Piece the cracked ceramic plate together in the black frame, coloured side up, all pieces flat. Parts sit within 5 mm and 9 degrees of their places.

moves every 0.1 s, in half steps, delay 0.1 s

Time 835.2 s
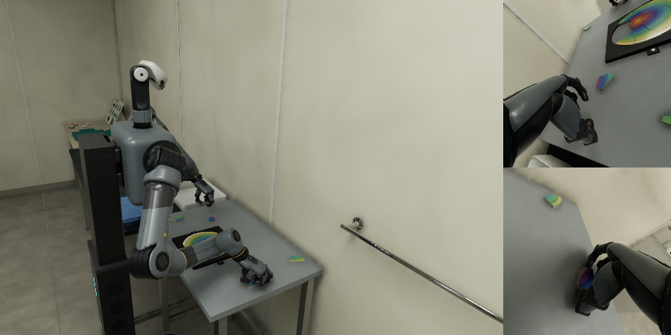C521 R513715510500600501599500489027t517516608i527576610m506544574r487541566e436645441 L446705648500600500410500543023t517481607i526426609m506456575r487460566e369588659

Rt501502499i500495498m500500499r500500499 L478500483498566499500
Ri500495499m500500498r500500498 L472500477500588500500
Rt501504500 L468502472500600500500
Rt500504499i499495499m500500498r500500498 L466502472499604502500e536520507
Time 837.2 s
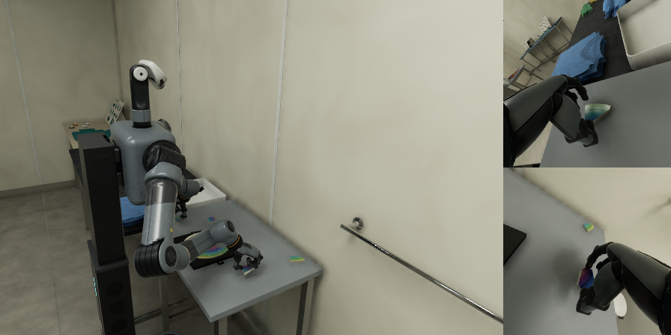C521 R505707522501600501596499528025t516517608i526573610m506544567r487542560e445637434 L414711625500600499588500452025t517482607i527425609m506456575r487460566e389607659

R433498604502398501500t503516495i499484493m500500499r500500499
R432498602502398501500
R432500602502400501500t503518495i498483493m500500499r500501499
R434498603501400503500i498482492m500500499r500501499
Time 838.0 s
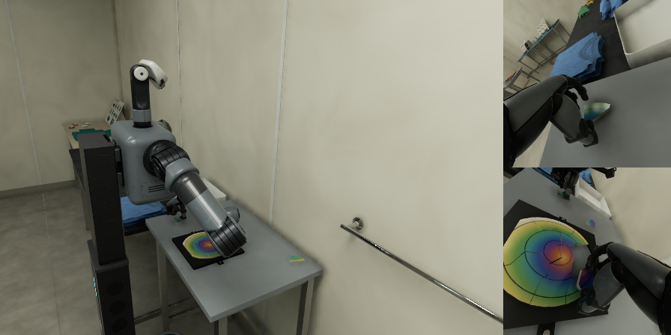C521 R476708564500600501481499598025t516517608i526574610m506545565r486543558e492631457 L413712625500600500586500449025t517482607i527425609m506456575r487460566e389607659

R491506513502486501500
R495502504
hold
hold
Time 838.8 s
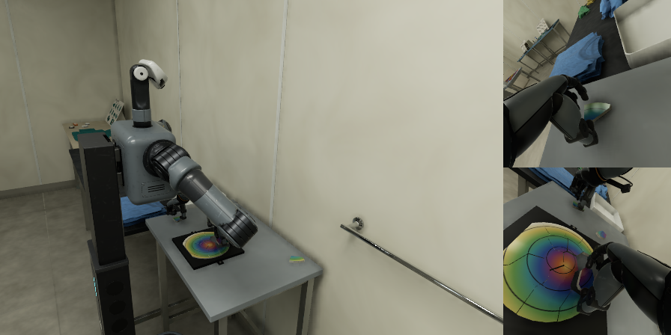C521 R473709569499600501467499594025t515517608i526573610m506545564r486543557e497630464 L413712625500600499586500449025t517482607i527425609m506456575r487460566e389607659

R500504500498508503500 L499510502
R497508501499508502500 L499514502
R497510501499506502500 L501516503
R498512499500504500500 L499514502
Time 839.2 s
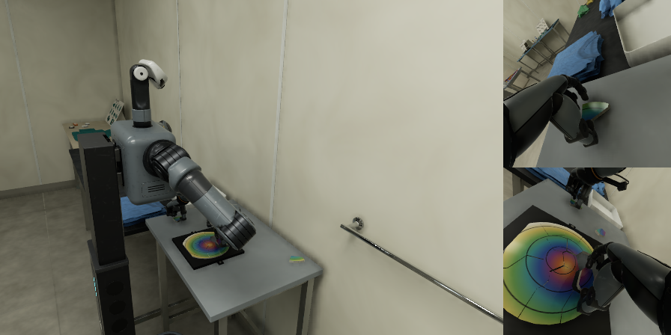C521 R473710569498600500471499596025t515517608i526573610m506545564r486543557e496631463 L413714625500600500586500449025t517482607i527425609m506456575r487460566e389608659

R500510500 L500510500
R498508499500500500500
R497506498t505520494m500500499
R496504495
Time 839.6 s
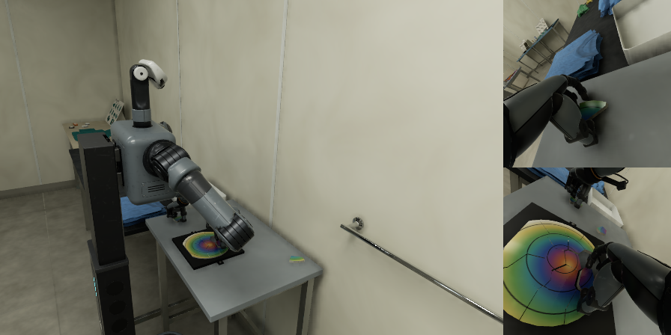C521 R473712568497600500472499596025t515517608i526574610m506545564r486543557e494633463 L413716625500600500586500449025t517482607i527425609m506456575r487460566e390610658

R494502494500498500500
R496500495
hold
hold
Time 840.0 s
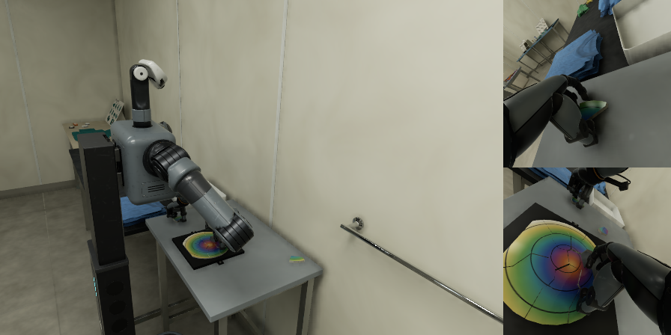C521 R472713568497600500471499596025t516517609i526574610m506545563r486543557e494633463 L413716625500600500586500449025t517482607i527425609m506456575r487460566e390610658

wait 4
Rt502511497i499489496 L498502499t501495500i500505500
R500502500t500499500i500499500 L498502499500498500500
Ri500501500 Li499505500
R500500500t500498500i500502500 Lt500502500i500501500
Rt500497501i500503500 Lt500497499i499505498m500500499r500500499
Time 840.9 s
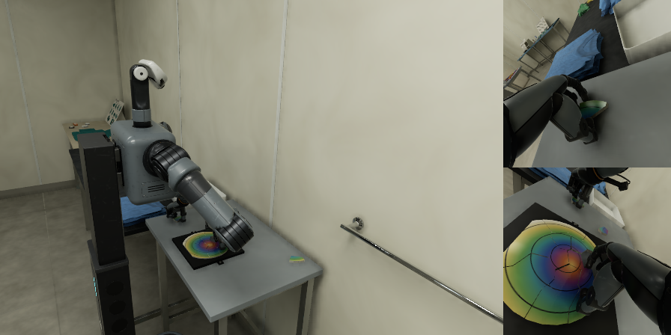C521 R472713568497600500471499596026t516517608i526573610m506545563r486543557e494633463 L413716625500600500586500450019t517479608i526429609m506456575r487460566e390610658

R500498500t500496501i500504500 Lt501490497i499511495m500500497r500500497
R500490500t500496502 Lt502484495i499514493
R503484499t500496502 L500500500m500500497r500500497
R507482497t501500500i500501500m500499504r500499504 Lt503482495i499517493m500500497r500500497
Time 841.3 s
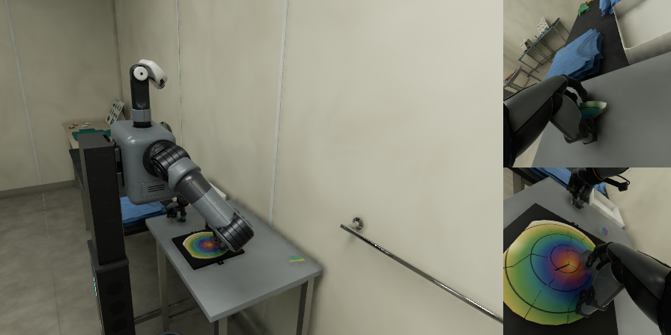C521 R472712568497600500471499596032t516513609i527578610m506545563r486543557e494633463 L413716625500600500586500450019t516479607i526431608m506456572r487460564e390610658

R515484496500502500500t501502499m500500506r500498506 Lt503482494m500500497
R542486492500508500500t501502498m500501507r500498507 Lm500500497r500500497
R571486487500514500500m500500506r500499505 Lt504481493i499518491m500500497
R598490479500518500500m500500505r500500504 Lm500500497r500499497
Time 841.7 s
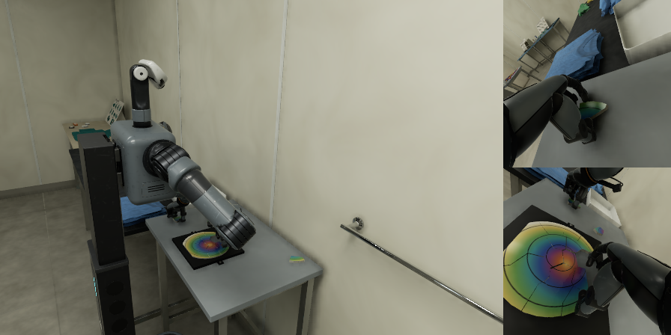C521 R476709567498600500474499596031t517514609i527578610m506544569r487541563e496629461 L413716625500600500587500450018t515478608i526431609m506456569r487460561e390610658

R615496475501520498500m500499504 Lm500500497
R623498474501520498500 L500492500m500500497r500499498
R626498473500522500500 L500484500
R625498475500522500500 L503478499
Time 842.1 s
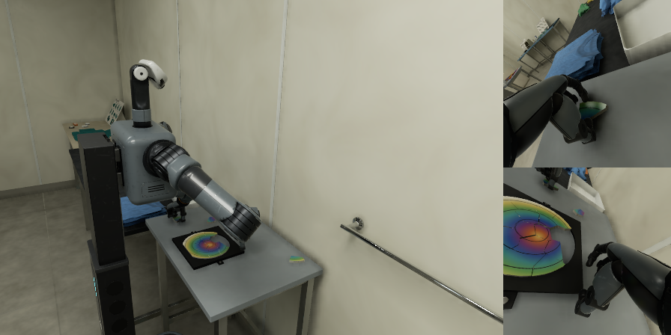C521 R499707562498600501488499599031t517514608i527578610m506544574r487541566e499620458 L413716625500600500586500450018t515478608i526431609m506456565r487459558e390609658

R625498475499522497500 L505476496500498500500m500499499r500499499
R624498472499522497500 L514474490500494500500
R623498474501522498500 L522472486500490500500
R623500474500522500500 L529474478500484500500
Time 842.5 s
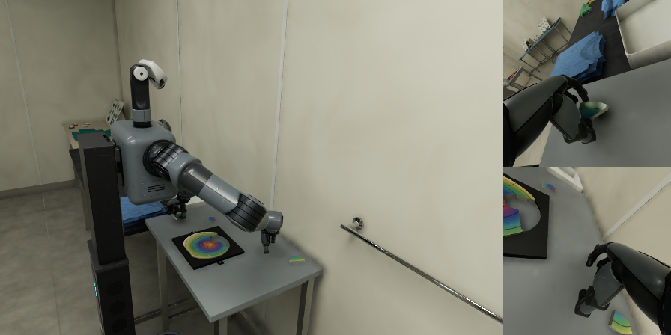C521 R523707557499600501502500600031t517514608i527578610m506544575r487541566e503614459 L414712625500600499587500451018t515478608i526431609m506455564r486458557e389607659

R619504476498522499500 L535480473500480500500
R603510479498518499500e515502532 L539488471500474500500
R583518483501514498500 L538492472500470500500
R554522488501510498500 L538496472500468500500
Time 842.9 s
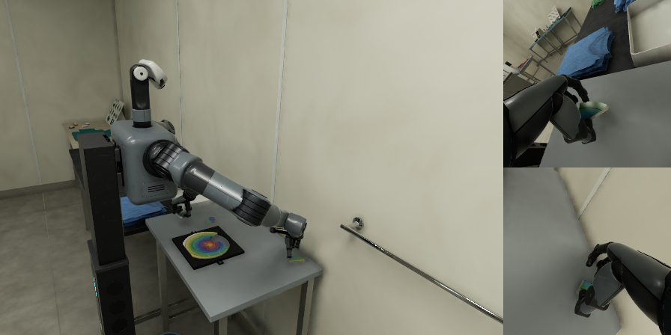C521 R552708550500600500519500598031t517514608i527578610m506544575r487541566e506612465 L421706619500600500594500465018t515478608i526431609m506455563r486457556e394608658

R524522492 L536498471500464500500
R508512496 L536500471500460500500
L536500471500456500500
R500500500 L538500472500454500500t506482493
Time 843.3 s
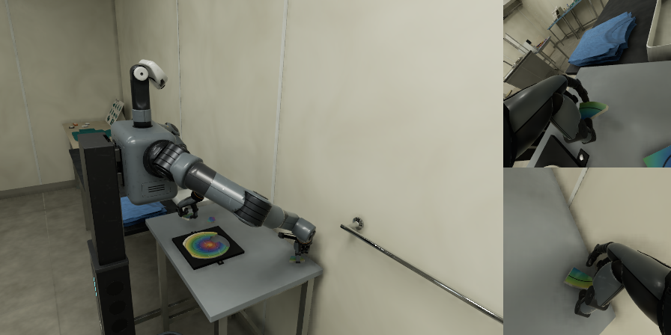C521 R559713549500600501524499597031t517514608i527578610m506544575r487541566e507616468 L429706613500600500600500491018t515478608i526431609m506455563r486457556e399611656

L538500472500450500500
L538500472500446500500
L536498471498444499500
L537498474498440499500
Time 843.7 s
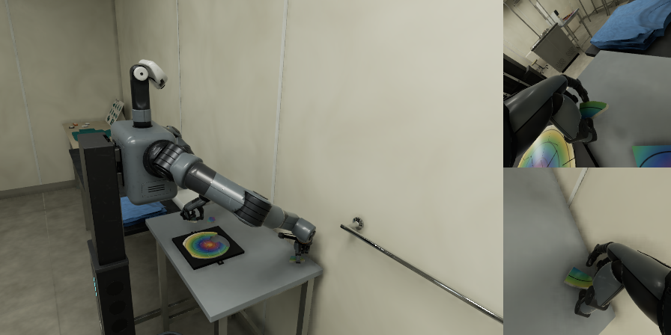C521 R559713549500600501524499597031t517514608i527578610m506544575r487541566e507616468 L437706607499600501596500528019t517478608i526431609m506455563r486457556e402614655

L537500474500436500500e493504500
L535500473500432500500
L538500472500430500500
L537500474500426500500
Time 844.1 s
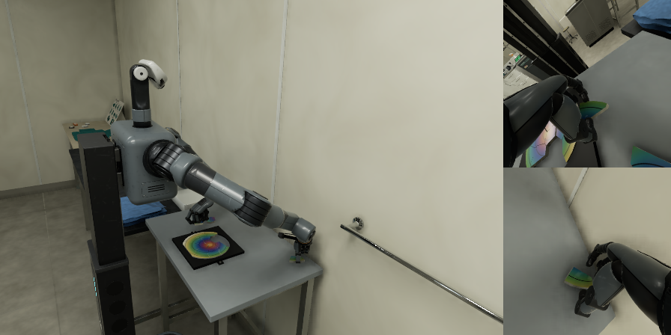C521 R559713549501600501524499597031t517514608i527578610m506544575r487541566e507616468 L445706600499600500573500569019t517478608i526431609m506455563r486457556e400616655

L537500474499422497500
L535500473499418497500e462500506
L535500473500414500500
L535500473501412498500
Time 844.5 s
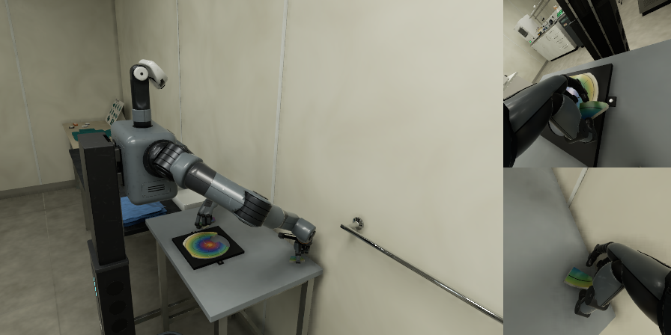C521 R559713549500600501524499597031t517514608i527578610m506544575r487541566e507616468 L453706594499600500524500597019t517478608i526431609m506455563r486457556e394617655

L535500473501408498500
L533500472499408497500
L532498471499408497500
L531498468499408497500e421596442
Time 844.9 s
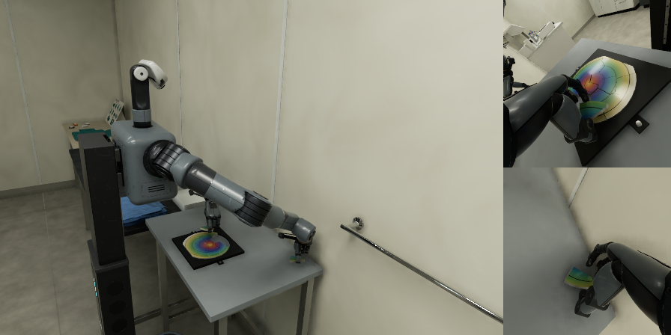C521 R559713549500600501524499597031t517514608i527578610m506544575r487541566e507616468 L461706589498600500458499591019t517478608i526431609m506455563r486457556e385621654

L530500469502406497500
L533500472502398497500
L535500473502390497500
L531500475504398498500
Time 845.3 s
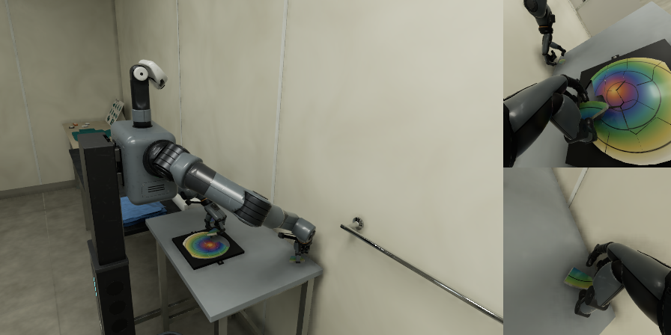C521 R559713549501600500524499597031t517514608i527578610m506544575r487541566e507616468 L468706582499600498409500542019t517478608i526431609m506455563r486457556e370643638

L525500481504418498500
L520500484503434499500
L516502487503440499500e517534413
L519504486503434499500e528528411
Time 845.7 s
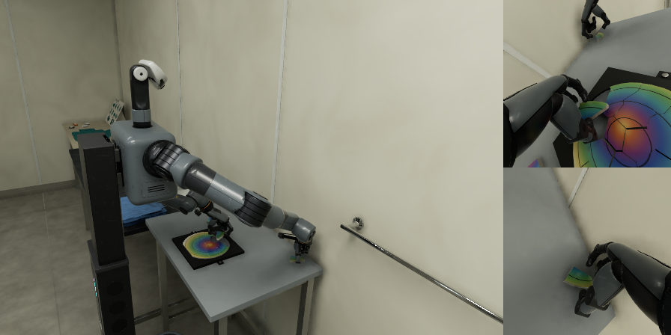C521 R559713548501600501524499597031t517514608i527578610m506544575r487541566e507616468 L474706579501600498401500485019t517478608i526431609m506455563r486457556e367660610

L522508481503426499500e543524406
L519508482503438499500e546514434
L511508488503462499500e535506473
L504506498502482501500e519502496
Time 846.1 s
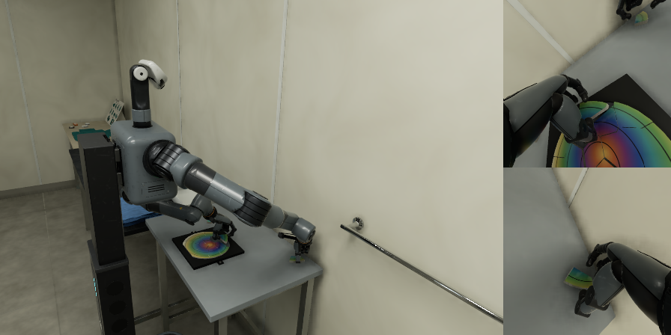C521 R559713548501600501524499597031t517514608i527578610m506544575r487541566e507616468 L478708575501600499423500436019t517478608i526431609m506455563r486457556e374665593

hold
hold
hold
L499500497
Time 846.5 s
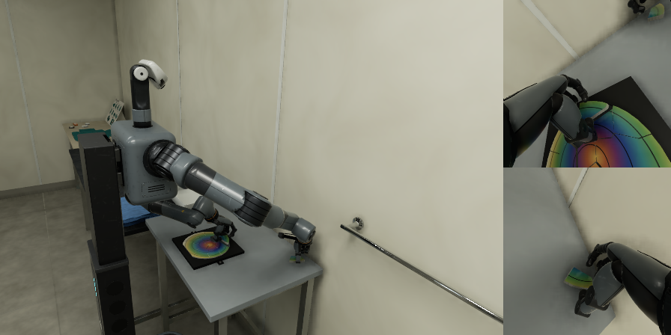C521 R559713549501600500524499597031t517514608i527578610m506544575r487541566e507616468 L479709575501600500428500430019t517478608i526431609m506455563r486457556e377665592

hold
hold
hold
R500502500 L500500500499500502500e506500506
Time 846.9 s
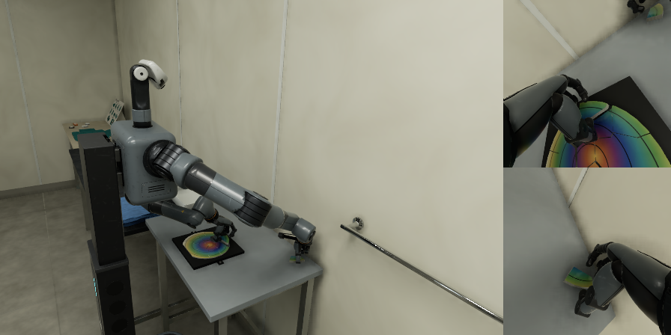C521 R559713549500600501524499597031t517514608i527578610m506544575r487541566e507616468 L479709575501600500428500430019t517478608i526431609m506455563r486457556e377665592

R502506501500502500500 L502500501498498503500e511500512
R502510501 L502502504496498507500e516500513
R502512501 L501504506493496510500e517500511
R500512500 L501508506493496510500
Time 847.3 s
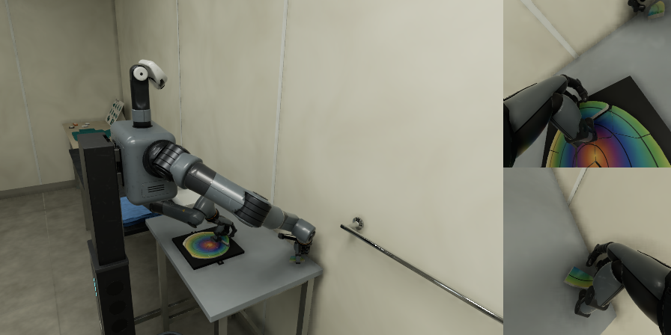C521 R560714549501600501525499597031t517514608i527578610m506544575r487541566e507616469 L479710575498600498429497430019t517478608i526431609m506455563r486457556e379665594

R499508502 L501508503496498507500
L500508500
R498500499 L500508500
L501506498
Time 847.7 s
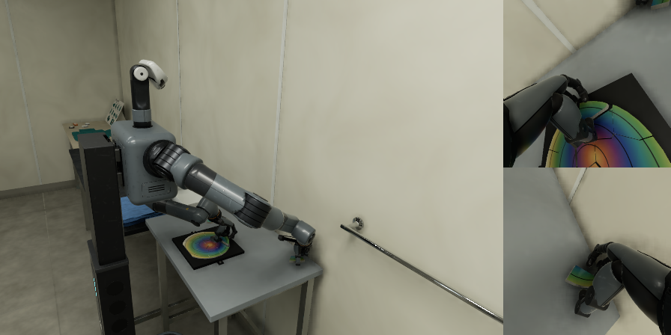C521 R560716549500600501525499597031t517514608i527578610m506544575r487541566e507618470 L479711575493600495430491429019t517478608i526431609m506455563r486457556e381665594

L501502498500502500500
L503502495
L504502493500504500500
R500500500 L503500495
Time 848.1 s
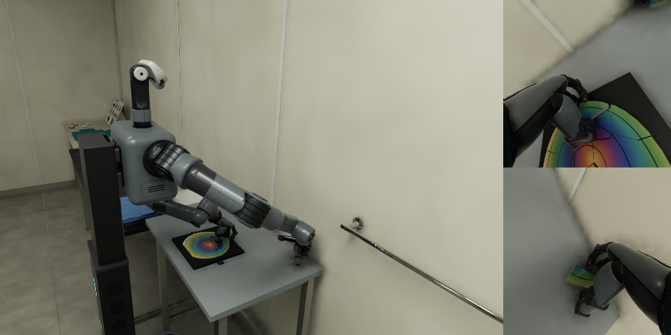C521 R559716549500600500525499597031t517514608i527578610m506544575r487541566e507618470 L479712575493600495430491429019t517478608i526431609m506455563r486457556e381665594

hold
hold
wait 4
R500502500t500505499i500495499 L500502500t502490497i499510496
Lt499500500i500501500
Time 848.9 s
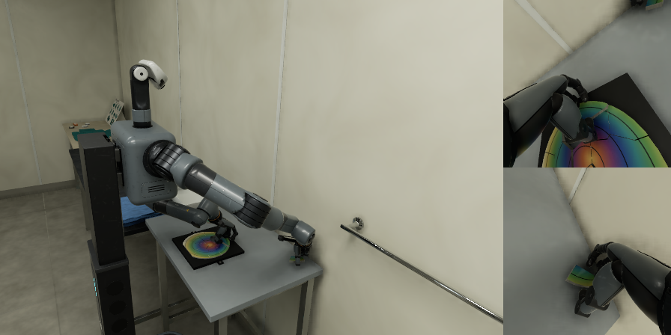C521 R559716549500600500525499597031t517514608i527578610m506544575r487541566e507618470 L480712574493600495429491430019t517478608i526431609m506455563r486457556e381665594

R498502499 Lt500501500i500499500
R498500499500498500500t500504500i500495500 Lt500502500i500498500
R500500500i500495500 Lt500503500i500497500
Rt500503500i500495500 Lt500504500i500496500
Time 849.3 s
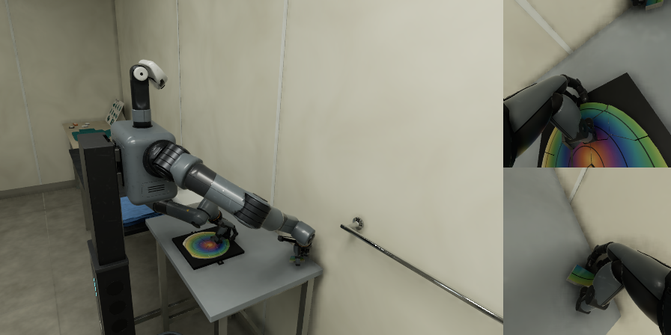C521 R559716549501600500524499597023t517519607i526573609m506544575r487541566e507618470 L480713574493600495429491430020t517479608i526430609m506455563r486457556e381665594

Rt500503500i500495500 L499492502t500502500i500496500e502498511
Rt500503500i500495500 L499484502e505498518
Rt500503500i500495500 L498480506m500501504r500501503e502498516
Rt500499500i500499500 L493480514500504500500t501500500m500501507r500502506
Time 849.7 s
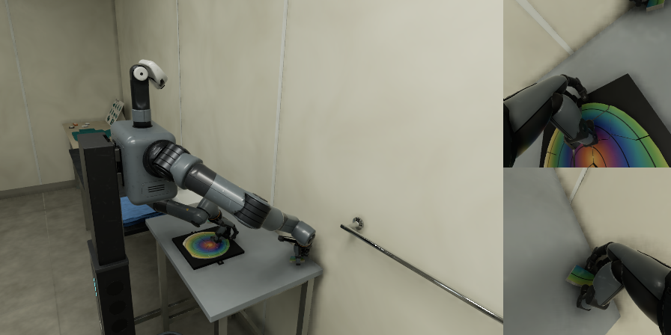C521 R559716549501600500524499597016t517523608i526566609m506544575r487541566e507618470 L479711574493600495429492430025t516482608i526426609m506455563r486457556e382665596

Rt500503499i500497498m500500499r500500499 L485480538501510498500m500502507r500502508
Rm500500498r500500498 L475482563502516497500m500500506
Rt501504499i500496499 L463490588501522496500m500500505r500500504
Rm500500498r500500498 L456496605501526496500e424462586
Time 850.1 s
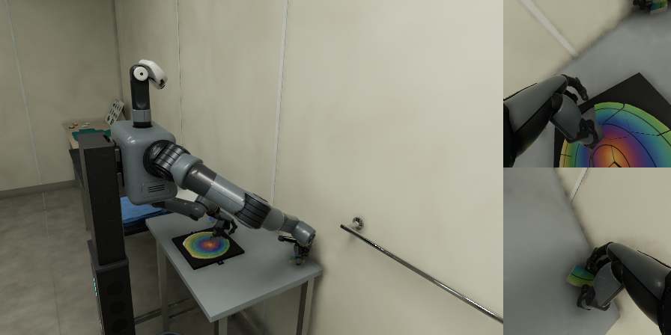C521 R560716549500600501524499597015t517524608i526566609m506544574r487541565e507618470 L477707582494600496424493435025t517482608i527425609m506457571r487460564e377663603

Rt500504498i499494498m500500498 L452498612503528495500r500500502e420448591
Rr500500498 L454498613503528495500
Rt500505498i499493498m500500498 L454500613502528494500
L456504610501528496500
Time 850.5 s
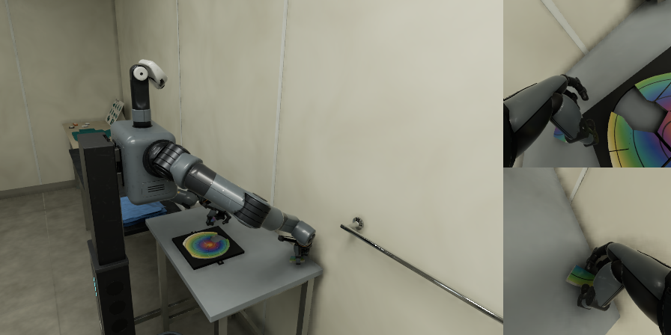C521 R559716549501600501524499597014t517524608i526566609m506544571r487541563e507618470 L467707605497600499412497452025t517482608i527425609m506457574r487460567e360653621

R500492500t501506497i499492497r500500499 L460512596501524496500i500501500
R498484499 L468520577501518496500e467440543
R496476502500496500500t501508497i499491496m500500499r500501499 L480522549501512498500
R484472506500488500500 L489520524501506498500
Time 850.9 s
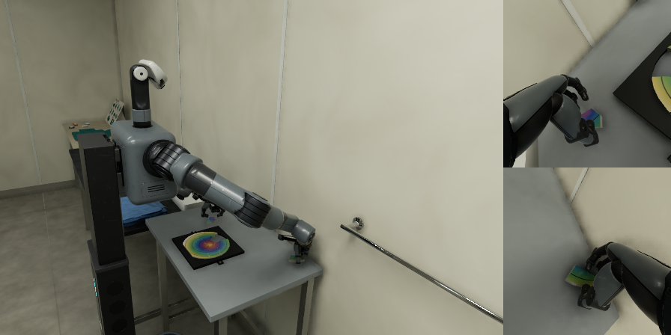C521 R559715549500600500524499597014t517524608i526566610m506544570r487541562e507617469 L460708624500600500406500467025t517482608i526426609m506457574r487460567e349638633

R459470518500468500500t502509497i499490495m500500498r500500499 L496514507
R431472528500448500500
R401482540500426500500t503510496i499489494r500500499
R383492550499412502500e507510529 L499500502
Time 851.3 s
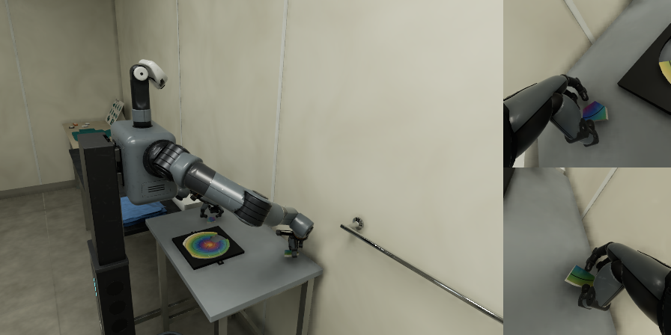C521 R551709552501600500502500600014t516524608i526565610m506544568r487541561e507615468 L458712629501600500404501471024t517482608i526426609m506457574r487460567e349637634

R372496555501406503500t503511495i499488494m500501499r500501499e511516545
R372498555499406502500e510520557
R372500552499404502500t503513494i499487493m500500499r500500499e508522568
R372500552499404502500e508520582
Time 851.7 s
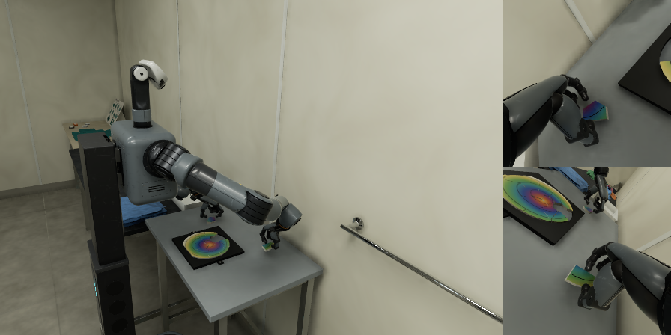C521 R526708563501600500440500580014t516524609i526565609m506544567r487542560e508618475 L458712629501600500404501471024t517482608i526426609m506457574r487460567e348637634

R372498552500404500500t503514494i499486493m500500499r500500499e504520592
R374498553500404500500i499485492m500500499e497520602
R374500553499406502500t504515493r500501499e489518610
R377500551497410501500e480514617
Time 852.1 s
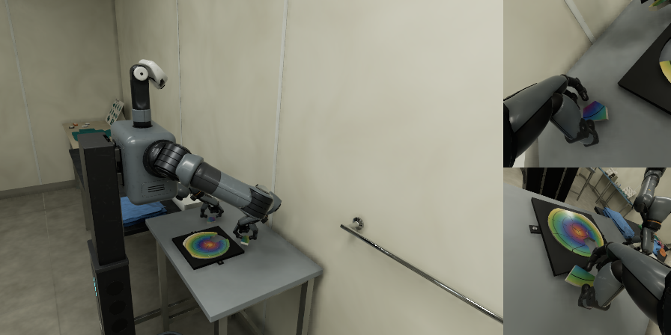C521 R499708574501600500402500522014t516525609i526565609m506544566r487542559e509622494 L458712629501600500404501471024t517482608i526426609m506457574r487460567e349637634

R392502543498422499500t504516492i499483491m500501499r500500499e472512607
R415506535500436500500e468510587
R445508521500460500500t504518492i499482490m500500498r500500499
R473508508500480500500
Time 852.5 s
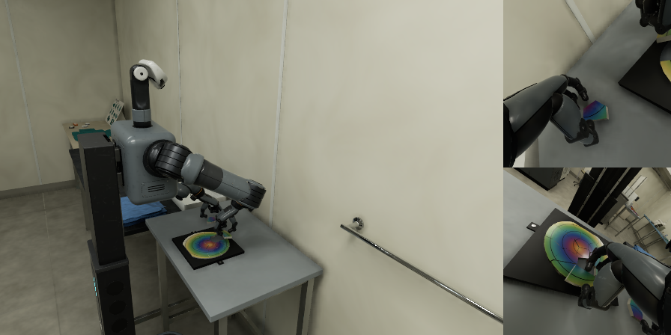C521 R476708584501600500407501464014t516525609i526565609m506545565r487542558e504625516 L458712629501600500404501471024t517482608i526426609m506457574r487460567e348637634

R492506502
hold
hold
R500498500500500500500
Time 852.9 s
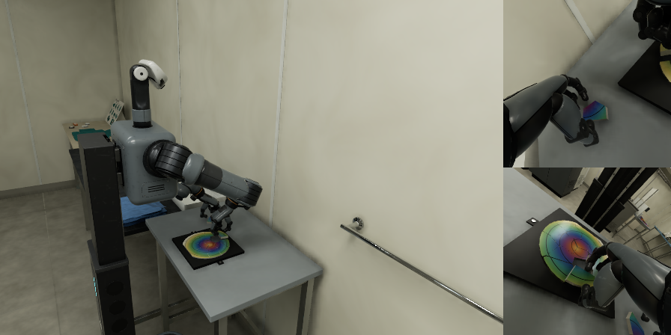C521 R472710585501600500411501455014t516525609i526565609m506544564r486542557e502626520 L458712629501600500404501471024t517482608i526426609m506457574r487460567e348637634

hold
hold
hold
R500500500 L500504500
R497500501500498500500 L500508500
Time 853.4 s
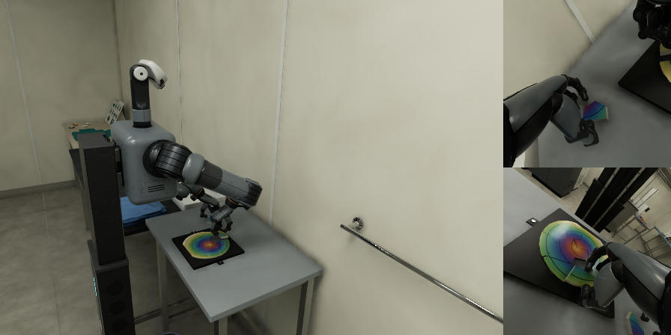C521 R472710585501600500411501455014t516525609i526565609m506544564r486542557e502626520 L458712629501600500404501471024t517482608i526426609m506457574r487460567e349637634

R494502501501496498500 L500510500500502500500
R493504503501496498500 L500510500
R494506501501496498500 L500508500
R497508501 L500506500
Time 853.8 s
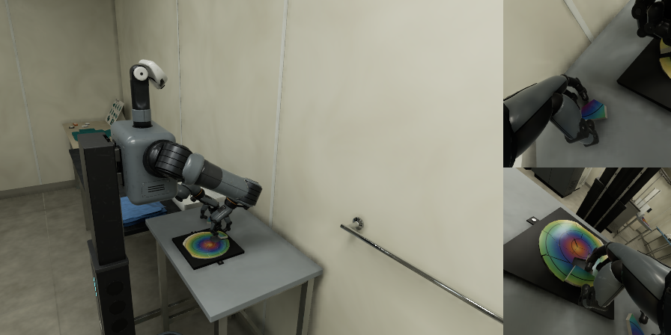C521 R472710585501600500412501453014t516524609i526565609m506544564r486542557e502626521 L458714629501600500404501472024t517482608i526426609m506457574r487460567e349638634

R500510500
R500510500
R500512500 L501500498
R500512500
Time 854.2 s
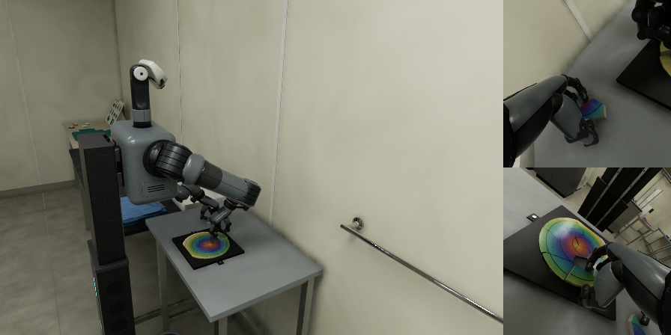C521 R471712585502600501412502452014t516524609i526565609m506544564r486542557e501627522 L458715629501600500404501472024t517482608i526426609m506457574r487460567e349638633

R501506498
R503502499500502500500
hold
Rt505518491r500501499
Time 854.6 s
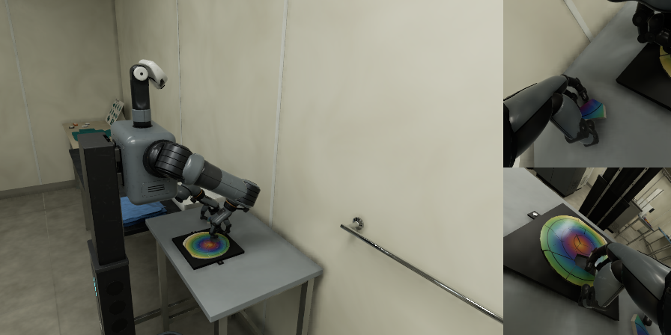C521 R472714585502600501412502453014t516524609i526565609m506544564r486542557e500628522 L458715629501600500404501472024t517482608i526426609m506457574r487460567e349638633

hold
hold
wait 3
R500502500t503510497i499491496 L500502500t500495500i500505500
R500504500t499500500i500499500
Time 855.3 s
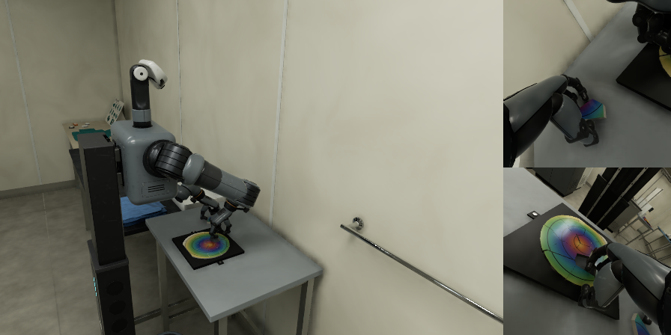C521 R472714585502600501412502453014t516524609i526565609m506544564r486543556e500628522 L458715629501600500404501472024t517482608i526426609m506457574r487460567e349638633

Rt500499500i500501500 L498502499t500495500i500505500
Rt500498500i500502500 Li500505500
Rt500497500i500503500 L500500500t500502500i500501500
R500498500t500496500i500503500 Lt501496498i500507497m500500499r500500499
